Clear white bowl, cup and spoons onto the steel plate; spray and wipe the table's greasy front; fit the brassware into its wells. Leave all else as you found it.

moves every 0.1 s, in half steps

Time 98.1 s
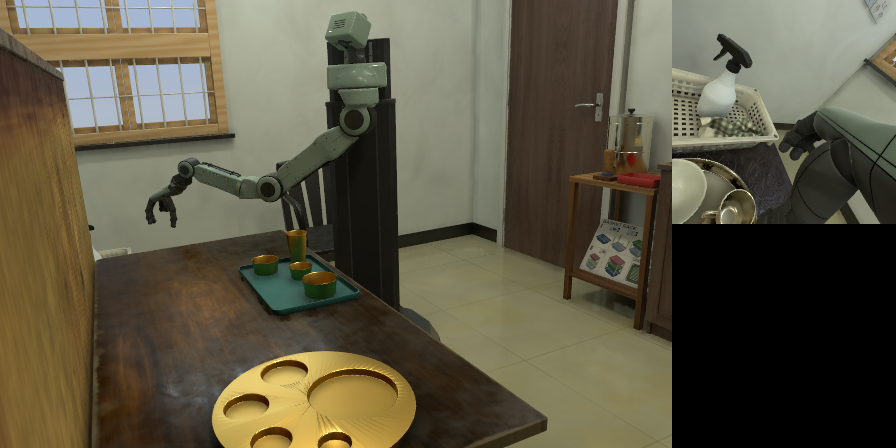C514 R321620749489599504407489535082t519505649i531607650m508607650r487548580e438588720

R499406499
R499416501
R499430501
R500450500
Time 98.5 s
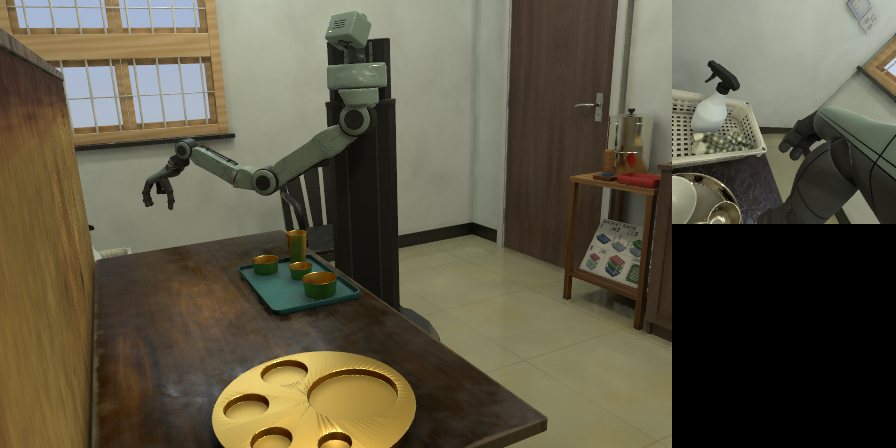C514 R321603749490599504407489535082t519505649i531607650m508607650r487548580e434582721

R500466500
R500484500
hold
hold
hold
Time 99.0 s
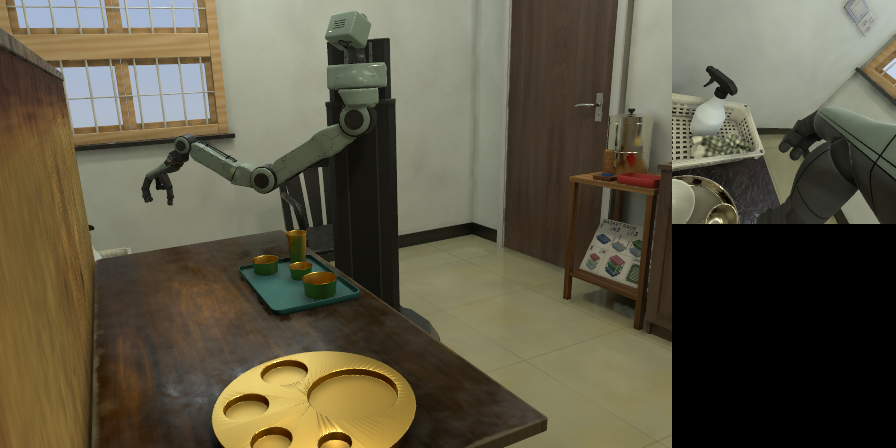C514 R321600749490599504407489535082t519505649i531607650m508607650r487548580e433580722

hold
B496500497
B488500491
B480500484
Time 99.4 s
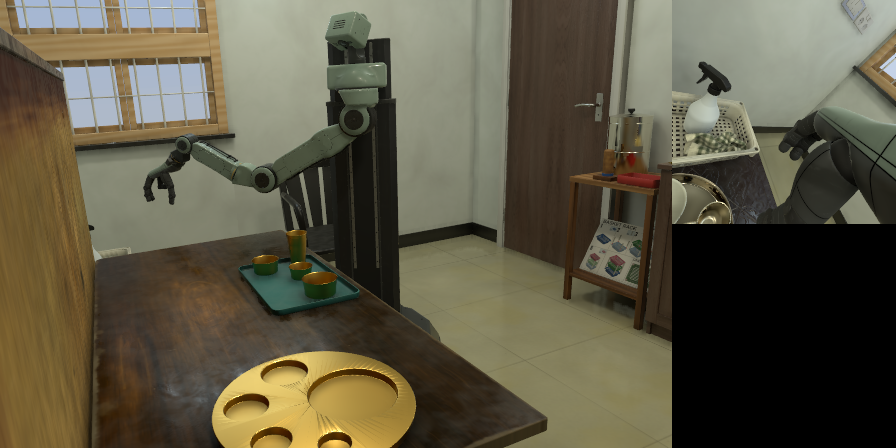C514 R322600755490599504408489537082t519505649i531607650m508607650r487548580e434580725

B472501478
R501498504 B465501472
B459501469
B453502464
